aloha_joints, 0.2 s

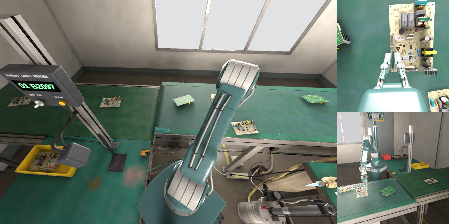R joints 72 43 101 68 16 89, 263 -566 814, 39 -38 -84, -70 -72 0, 6. Base. Camera -1 101 1478, 48 -42 -77, -65 -76 0
[1.248, 0.745, 1.766, 1.193, 0.274, 1.557, 0.08, 0.000, 0.000, 0.000]

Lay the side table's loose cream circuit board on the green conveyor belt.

[1.262, 0.814, 1.696, 1.189, 0.257, 1.569, 0.00, 0.000, 0.000, 0.000]
